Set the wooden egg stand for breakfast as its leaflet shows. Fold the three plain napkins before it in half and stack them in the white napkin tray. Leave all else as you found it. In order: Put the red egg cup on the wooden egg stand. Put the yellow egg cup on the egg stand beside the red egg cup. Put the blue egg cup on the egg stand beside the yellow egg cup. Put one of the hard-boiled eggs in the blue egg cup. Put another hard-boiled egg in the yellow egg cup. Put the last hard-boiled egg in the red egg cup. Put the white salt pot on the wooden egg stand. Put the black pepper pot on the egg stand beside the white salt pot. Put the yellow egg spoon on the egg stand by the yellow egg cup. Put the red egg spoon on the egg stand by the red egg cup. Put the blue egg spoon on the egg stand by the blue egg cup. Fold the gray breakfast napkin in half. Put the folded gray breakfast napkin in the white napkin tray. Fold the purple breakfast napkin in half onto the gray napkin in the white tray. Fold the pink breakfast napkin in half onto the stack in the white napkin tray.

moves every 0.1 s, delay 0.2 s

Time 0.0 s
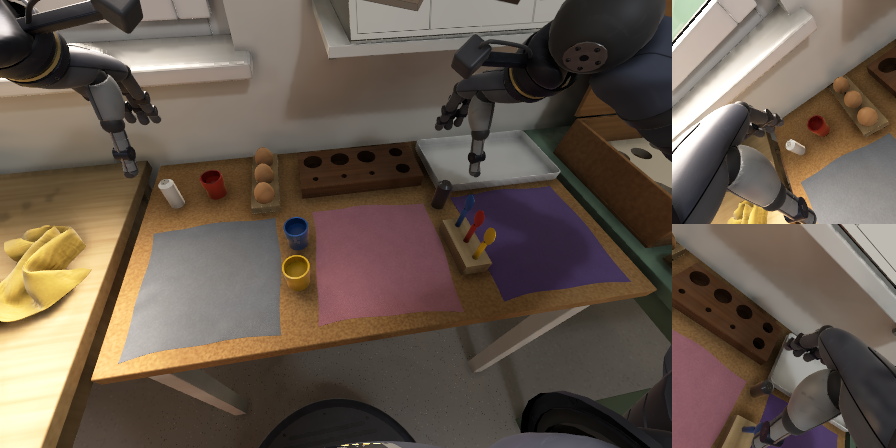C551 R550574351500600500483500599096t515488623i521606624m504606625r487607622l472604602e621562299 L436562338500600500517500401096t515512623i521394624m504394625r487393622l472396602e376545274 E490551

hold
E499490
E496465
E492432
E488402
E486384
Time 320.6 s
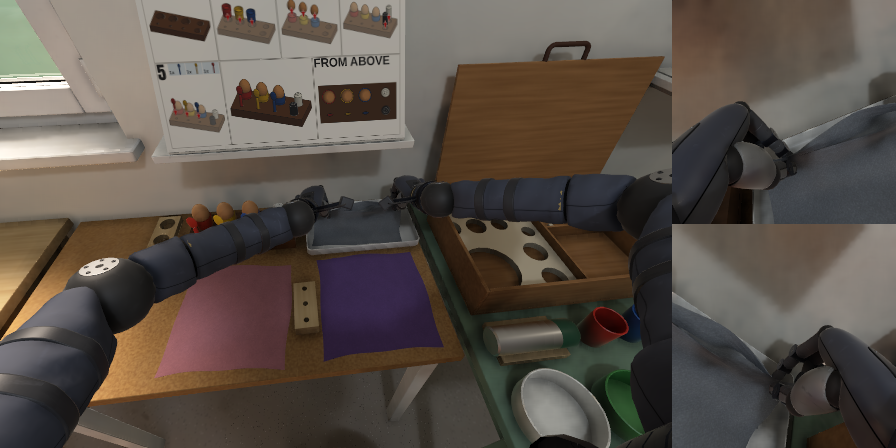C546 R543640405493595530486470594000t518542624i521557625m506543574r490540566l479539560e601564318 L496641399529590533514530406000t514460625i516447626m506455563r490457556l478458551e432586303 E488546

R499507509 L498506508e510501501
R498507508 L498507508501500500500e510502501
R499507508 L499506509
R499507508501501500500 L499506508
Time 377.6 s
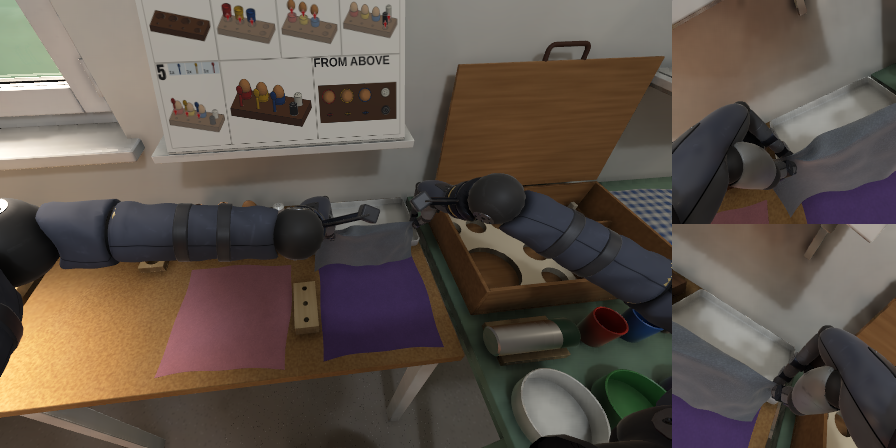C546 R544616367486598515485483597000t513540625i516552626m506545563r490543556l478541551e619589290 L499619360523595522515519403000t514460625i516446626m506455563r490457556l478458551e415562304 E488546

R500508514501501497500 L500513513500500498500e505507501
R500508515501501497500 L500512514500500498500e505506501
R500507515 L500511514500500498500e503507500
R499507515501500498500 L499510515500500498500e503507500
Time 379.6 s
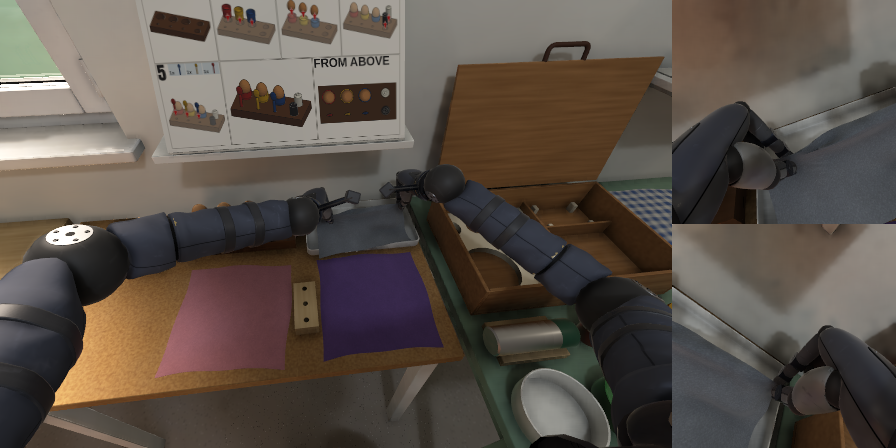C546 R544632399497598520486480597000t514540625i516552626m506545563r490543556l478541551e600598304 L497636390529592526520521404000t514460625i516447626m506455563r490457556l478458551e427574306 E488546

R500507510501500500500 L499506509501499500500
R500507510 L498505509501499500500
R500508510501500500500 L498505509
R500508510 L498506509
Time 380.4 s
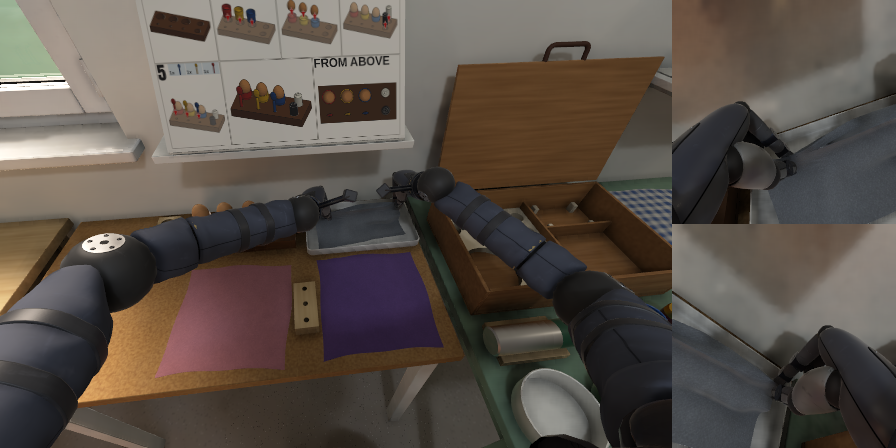C546 R544639408497598521486478597000t514540625i516552626m506545563r490543556l478541551e594600308 L496641398529591528521523405000t514460625i516446626m506455563r490457556l478458551e434578306 E488546

R500508507 L498506507e507508498
R500508508501500500500 L497506506501499501500e507510498
R500508507 L497506506e507509498
R500507507 L497506507e508509498
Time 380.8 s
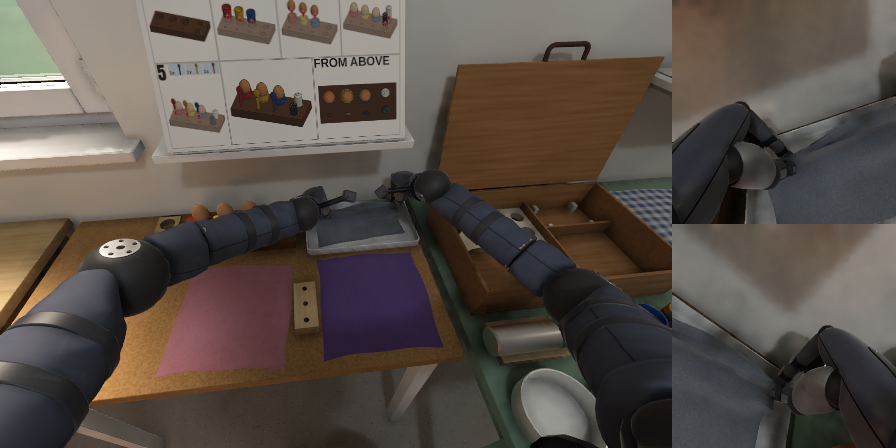C546 R543643412497597522486478596000t514540625i517552626m506545563r490543556l478541551e591600309 L496644401529591528521523405000t514460625i516446626m506455563r490457556l478458551e438581305 E488546

R501507507 L497506507e509508498
R500507507 L497506506e508507497
R500506506501500500500 L497505505501499500500e508507498
R501505505 L497504504e506506498
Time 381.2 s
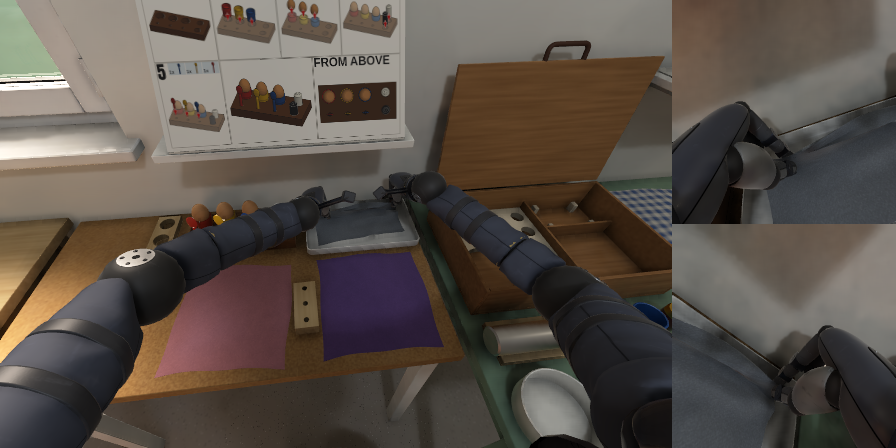C546 R543646415497597523486477596000t514540625i517552626m506545563r490543556l478541551e587601311 L495646404528591529522524405000t514460625i516446626m506455563r490457556l478458551e442584304 E488546

R501504503e500496503 L498503503e505505498
R501502502e502494504 L498503502e504505498
R502501502 L498501502
hold
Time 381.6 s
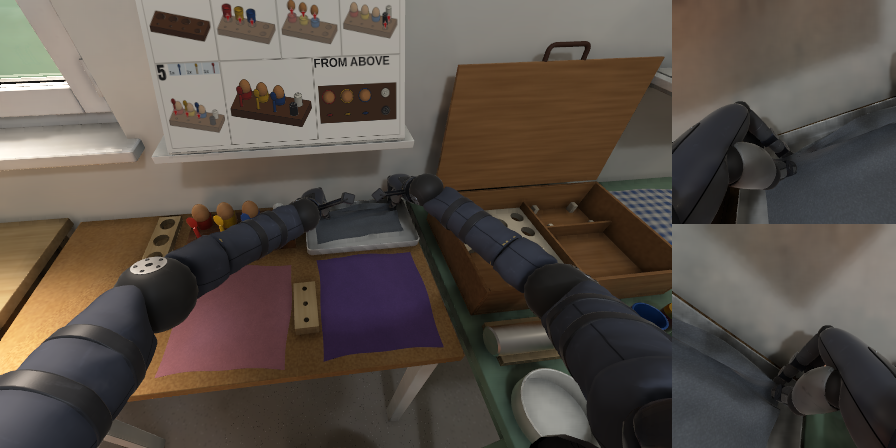C546 R543648417497597523485476596000t514540625i517552626m506545563r490543556l478541551e587599312 L495648406528591530522524406000t514460625i516446626m506455563r490457556l478458551e445587303 E488546

hold
R501500500
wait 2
Lt505469485i506531484
Rt503516493i503484493m500499503r500499502l500499501 Lt504478490i504523489m500501503r500501502l500501501
Rt502503498i500499498m500498507r500499504l501499503 Lt502495497i501505497m500502507r500501504l501502505
Rt502493500i499509500m500499507r500497507l501498507 L498500500t501508499i498492499m500501507r500502508
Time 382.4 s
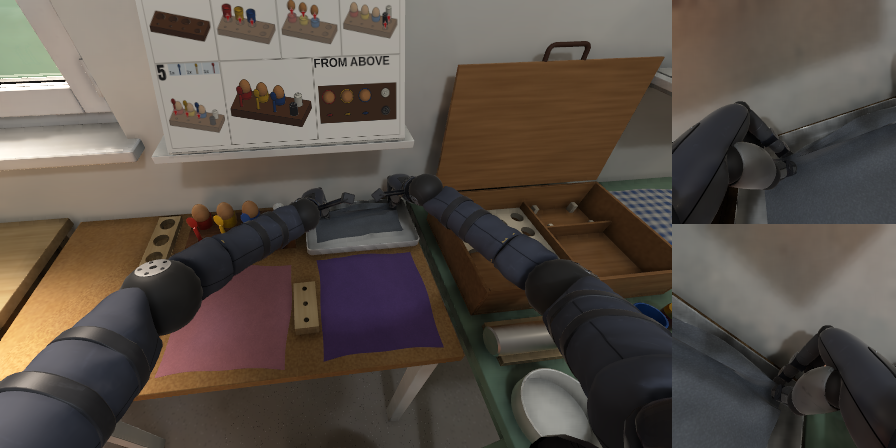C546 R543649417497597524485476596000t514540625i517552626m506545563r490543556l478541551e586599313 L495649406528591530522524406000t514460625i517446626m506455563r490457556l478458551e445587303 E488546

Rt502492500i499511500m500499508r500498507l500499505 Lt501510500i498490499m500500506l501501507
Rt501491500i499510500m500500505r500499505 Lt500511500i498489499m500500506r500501505
Rt499496500i499504500r500500502l500500502 Lt500505500i499495500m500501503l500501502
Rt499499500m500500501r500500502 Lt500501500m500500502l500500501
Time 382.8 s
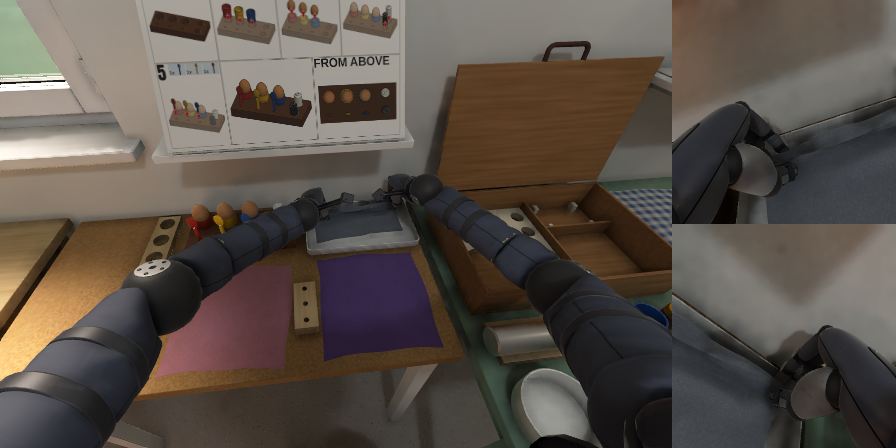C546 R543649418497597523486476596003t516533624i516560625m506543572r490540564l478539557e586599312 L494649406528591530523524406005t515468624i516439625m506456571r490460564l479461558e445587303 E488546

Lt500499500i500501501r500500501
Rt500501500l501500501
hold
Rl500500501
R500499500 L500499500
R500498500 L500498500
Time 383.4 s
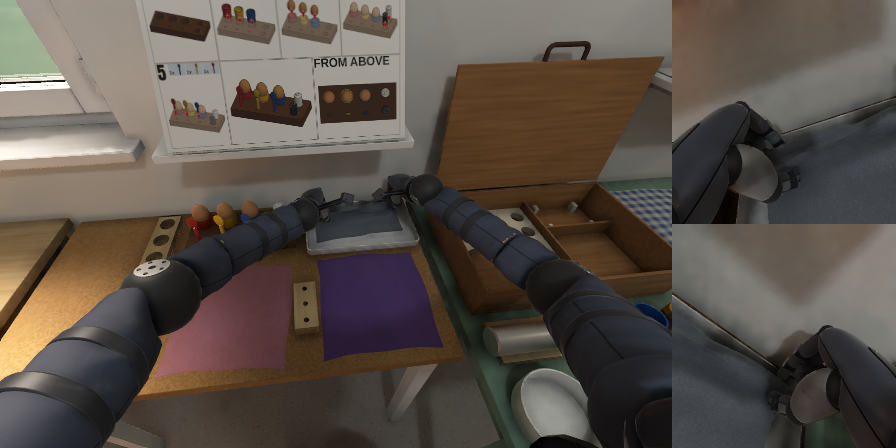C546 R543649417497597523486476596006t515531624i515562625m506543574r490540566l479539559e587599312 L495649406528591530522524406008t515470624i515437626m506457574r490460566l479461559e445587303 E488546

R499497500 L500497500
R499495500 L499496501
R499494500 L499494501
R500493499 L500493500
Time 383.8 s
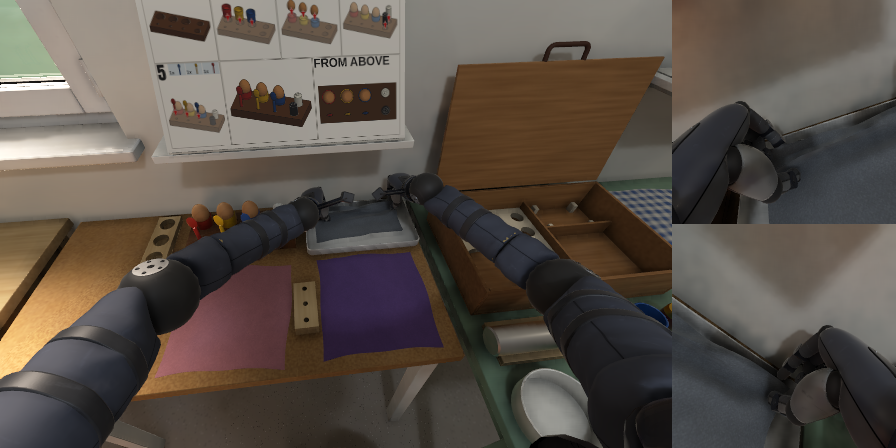C546 R543647418497597524486476596006t515531624i515562625m506543574r490540566l478539560e587599313 L495648406528591530522524406008t515470624i515437626m506457574r490460566l479461560e445587304 E488546

R500492498 L500492499
R500492496 L500491497
R500492493 L500492495
L500496496
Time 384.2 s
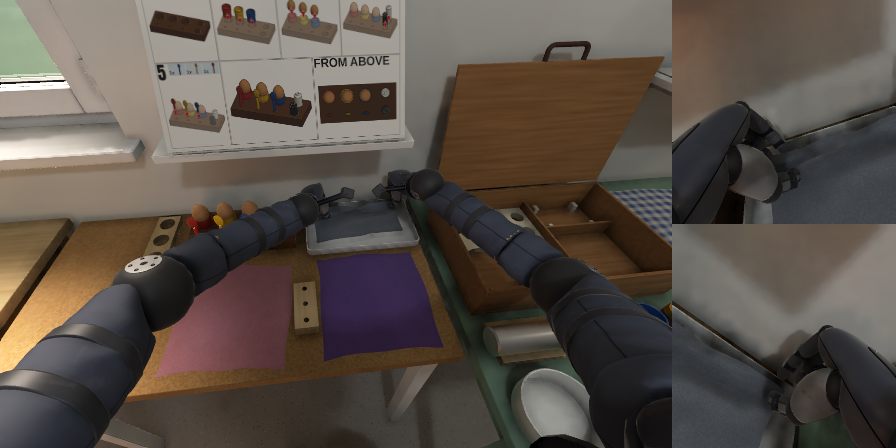C546 R543644417497597524486476596006t515532624i515562625m506543574r490540566l478539560e588598312 L494644406528591530523524406008t515470624i515437626m506457574r490460566l479461560e442585304 E488546

hold
L500500500
hold
hold
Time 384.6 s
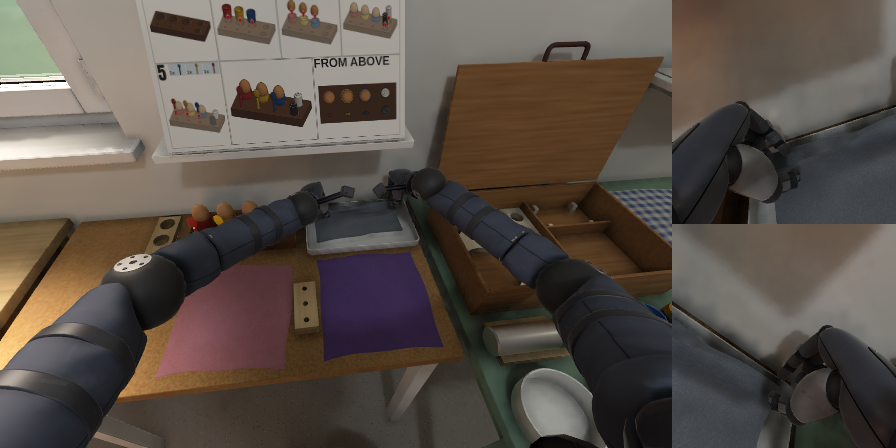C546 R543643415497597523486476596006t515532624i515562625m506543574r490540566l478539560e589598312 L495643405528591530522524406008t515470624i515437626m506457574r490460566l479461560e440585304 E488546

R500496491500500501500t500493500i500507500 L501496493499501501500t500507500i500493500
R500493483499500501500t500486500i500513500 L501493487t500512500i500488500
R501491478t500488500 L501492483499501502500
R501492476 L502492480
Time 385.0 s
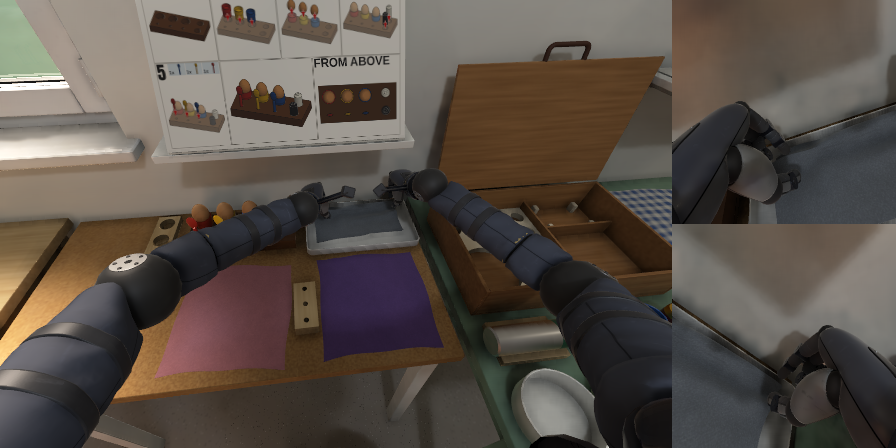C546 R543642412496597523486477596016t515525624i515569625m506543574r490540566l478539560e593598310 L495642402527592529521524405017t515476624i515431626m506457574r490460566l479461560e437585304 E488546

R502493475499500501500 L502492479499502501500e481495499
R502493474 L502493478498502502500i500499500
R502494472498500501500 L502494477498501502500
R502496471497500501500 L503496475497501502500
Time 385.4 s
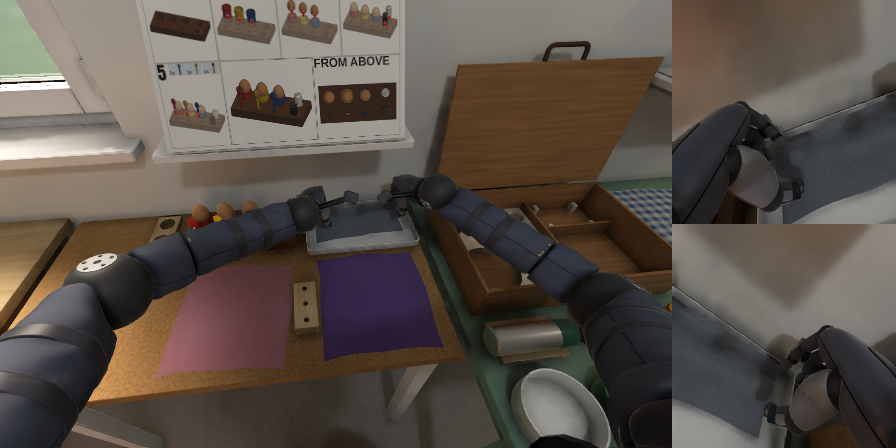C546 R543638401495597522486477596026t515518624i515575625m506543574r490540566l478539560e601598304 L496638393525593527519523405026t515482624i515425626m506457574r490460566l479461560e429583303 E488546

R502496469496500502500 L502497473496501503500
R502497468496500502500 L503498471496501503500e489495499
R503499467496499502500 L503499469496501503500
R503500466495499503500 L503499468495501504500
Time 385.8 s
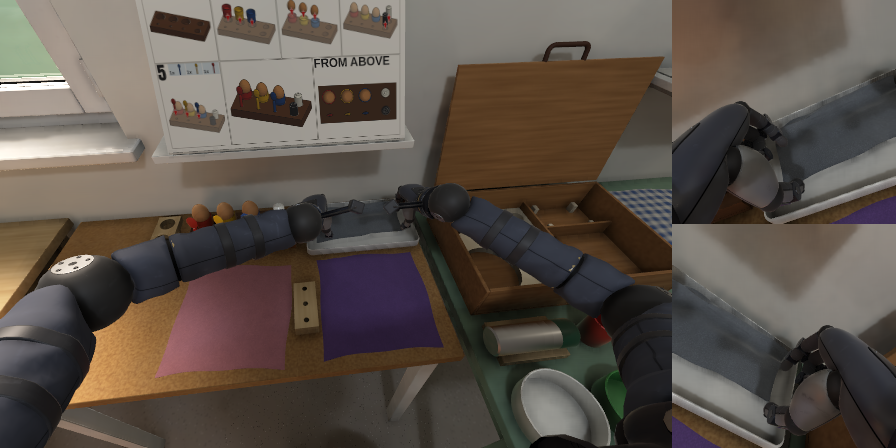C546 R544636387493598518487481597026t515518624i515575625m506543574r490540566l478539560e609596298 L497637381522595523517519403026t515482624i515424626m506457574r490460566l479461560e423582302 E488546

R504500465495500503500e517494482 L502499468495500504500
R504500466495500503500 L503500468495500504500
R503501467495500503500 L503501469495501504500
R503502468495500503500 L502502471494501504500e498498500
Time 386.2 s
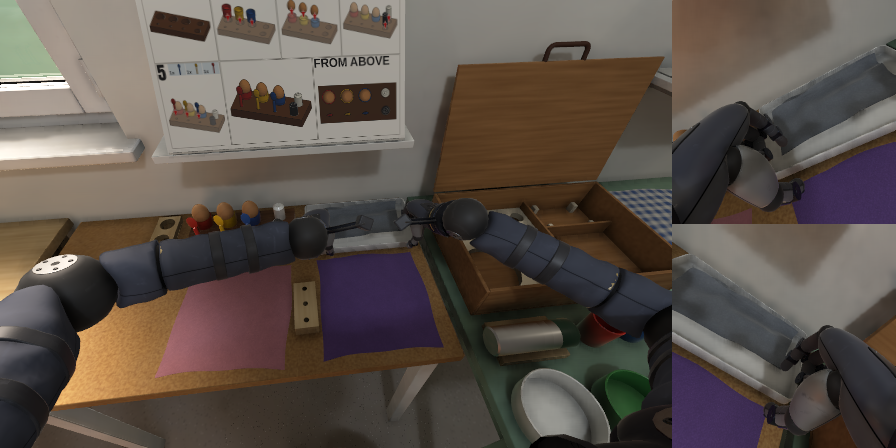C546 R545637371488599511487487598026t515518624i515575625m506543574r490540566l478539560e617593290 L498637366517597516516514402026t515482624i515424626m506457574r490460566l479461560e420582301 E488546

R503503471495500502500 L502504472494501503500e499498501
R503505473495500502500 L503505474495501503500
R503506475495500502500 L503506476496501502500
R503507477496500501500 L503507477496501502500
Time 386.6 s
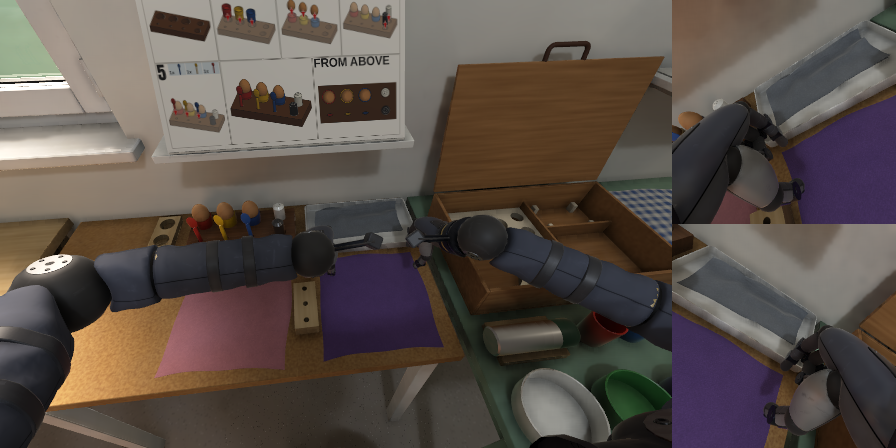C546 R547638358485599504488494599026t515518624i515575625m506543574r490540566l478539560e623588284 L498638353512599509514507401026t515482624i515424626m506457574r490460566l479461560e419581301 E488546

R503508479496501501500 L502508478495501502500
R503507480496501501500 L503507479495501502500e502501500
R503507482496500501500 L502507482496501502500e502500500
R502506484496500501500 L502506485497501501500
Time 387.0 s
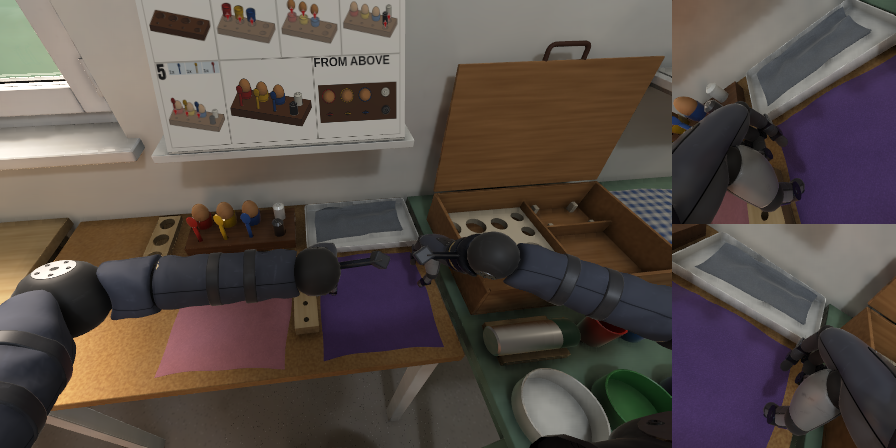C546 R548641348483599499489499599026t515518624i515575625m506543574r490540566l478539560e626585280 L499641343509600502512501401026t515482624i515424626m506457574r490460566l479461560e419583300 E488546

R502504489 L501505488498501501500
R501503492499500501500 L501503492498500501500
R500502495499500500500 L501502495
R500501498499500500500
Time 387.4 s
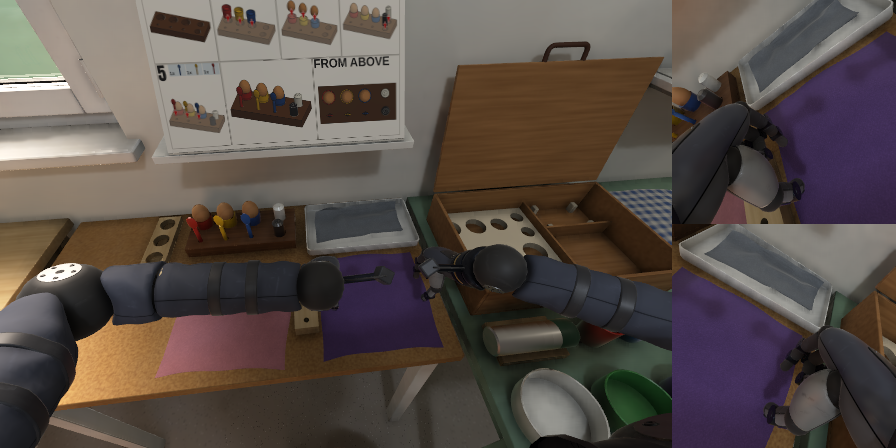C546 R549643343481598495489503599026t515518624i515575625m506543574r490540566l478539560e628582277 L500644338507600498511497401026t515482624i515424626m506457574r490460566l479461560e420585300 E488546

R500500499
hold
hold
R500500500
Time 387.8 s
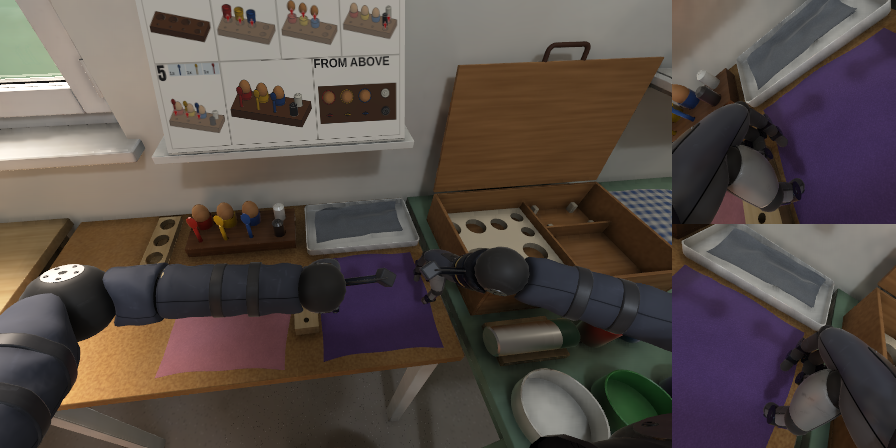C546 R549644342481598494489504599026t515518624i515575625m506543574r490540566l478539560e628582277 L500644337507600498512497401026t515482624i515424626m506457574r490460566l479461560e420585300 E488546

Lt499509500i504507500m499503496r500501495l500501496
Lt498514500i504505501m499501494
Li503506501m499501494r500501495
Li503506500m500501494r500502496l501501498
L500500499i502508499m500502495
Li501508499
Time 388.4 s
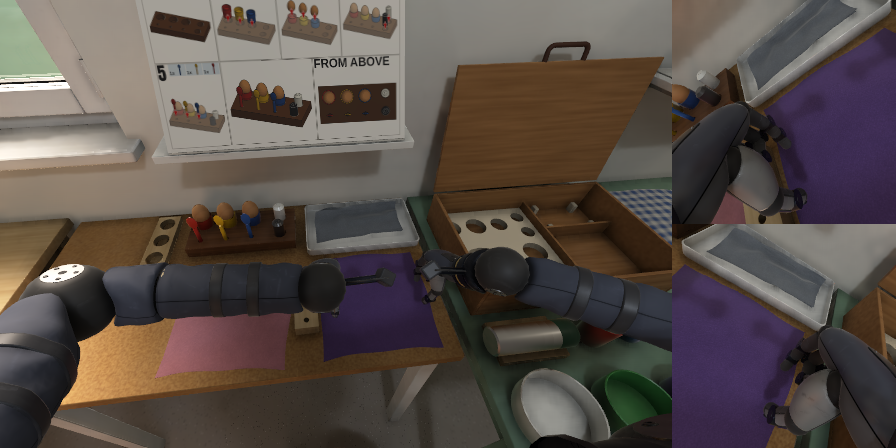C546 R549644342481598494489504599026t515518624i515575625m506543574r490540566l478539560e628582277 L500644337507600498512497401035t513495624i519431627m505458568r490461561l479462556e420585300 E488546

Li500506499
hold
hold
hold
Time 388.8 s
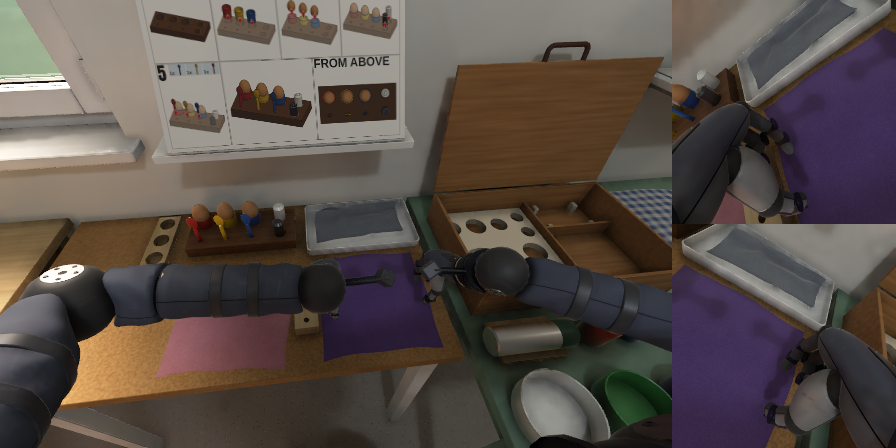C546 R549644342481598494489504599026t515518624i515575625m506543574r490540566l478539560e628582277 L500644337507600498512497401031t513496624i521440625m505460564r490463559l479462554e420585300 E488546

Rt498486500i503496501m499499495r500500496l500499497
hold
Ri503496501m499499495r500499496l501499497
Ri503495501m500499496r500499497l501499497
Ri502495500m500499496r500498497
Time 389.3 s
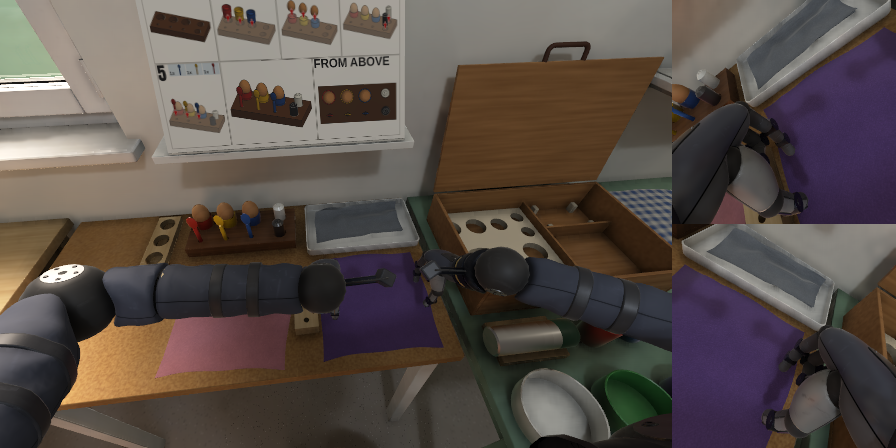C546 R549644342481598494489504599036t513507624i518572626m506542570r490540563l478538557e628582277 L500644337507600498512497401030t513496624i521440625m505460564r490463559l479462554e420585300 E488546

Ri502493499m500498497r500499497
Ri501492499m500499497
hold
Ri500496499
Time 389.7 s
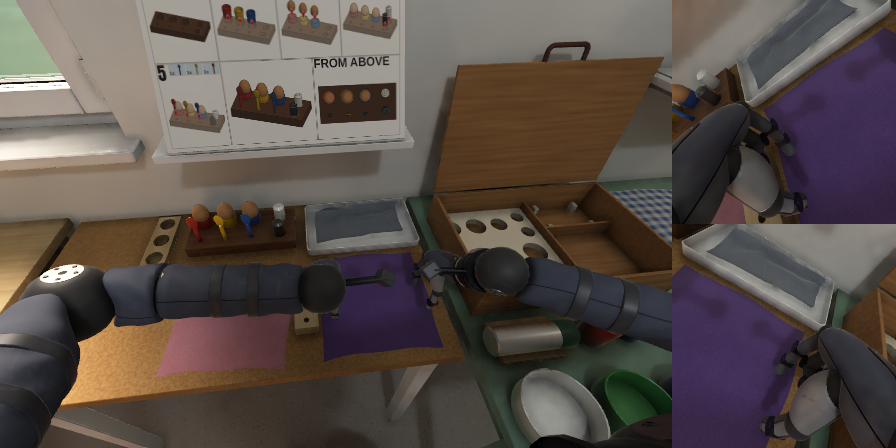C546 R549644342481598494489504599033t513504624i521565626m505541565r490538559l479538554e628582277 L500644337507600498512497401030t513496624i521440625m505460564r490463559l479462554e420585300 E488546

hold
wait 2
R500501500 L499500501
R500501501 L499501501
R500503503 L499503503
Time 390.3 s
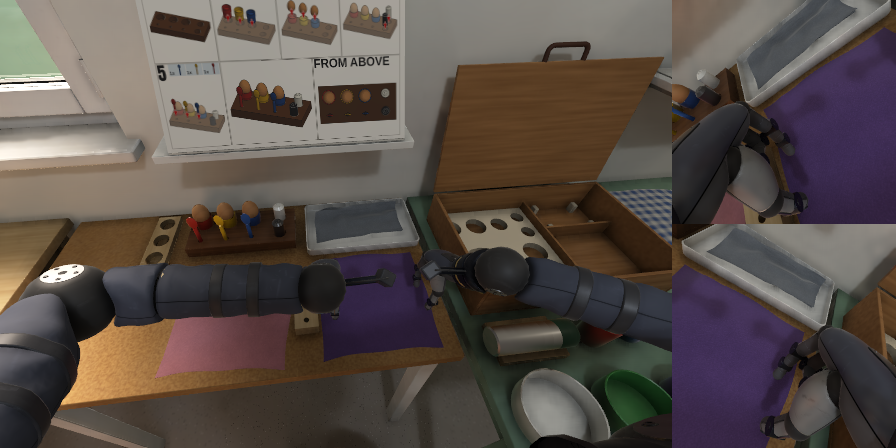C546 R549644342481598494489504599031t513504624i521560625m505541564r490538559l479538554e628582277 L500644337507600498511497401030t513496624i521440625m505460564r490463559l479462554e420585300 E488546

R501505505499500500500 L498505504499501500500
R501507506 L497506505
R501508507 L497507507499500500500
R501509508499501500500 L497509508499500500500
